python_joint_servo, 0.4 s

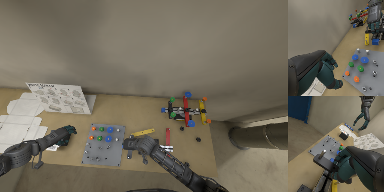R joints -13 12 -51 109 19 -61 -38, 199 90 993, 0 0 -100, 11 99 0, 24, tips 15 29 124, 23 68 125, 6 67 125, -10 43 56. L joints 30 108 -87 120 -8 9 68, 271 450 1098, 1 1 -100, -80 60 0, 45, tips 15 -17 124, 21 -77 126, 4 -77 125, -12 -77 122. Torso joints 655. Base. Camera 219 -3 1796, 40 -2 -92, -5 -100 0
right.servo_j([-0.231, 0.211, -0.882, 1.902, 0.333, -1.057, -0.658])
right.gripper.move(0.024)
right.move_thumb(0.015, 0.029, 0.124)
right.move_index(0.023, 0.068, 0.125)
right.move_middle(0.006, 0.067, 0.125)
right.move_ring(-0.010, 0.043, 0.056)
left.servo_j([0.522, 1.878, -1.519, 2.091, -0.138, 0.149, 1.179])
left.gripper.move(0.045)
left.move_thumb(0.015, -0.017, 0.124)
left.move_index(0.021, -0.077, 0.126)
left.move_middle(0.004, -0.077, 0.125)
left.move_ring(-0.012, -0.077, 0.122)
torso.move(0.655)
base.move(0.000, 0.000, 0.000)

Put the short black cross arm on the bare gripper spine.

right.servo_j([-0.216, 0.222, -0.876, 1.866, 0.385, -1.027, -0.690])
right.gripper.move(0.009)
right.move_thumb(0.018, 0.066, 0.107)
right.move_index(0.021, 0.047, 0.118)
right.move_middle(0.005, 0.047, 0.116)
right.move_ring(-0.010, 0.042, 0.056)
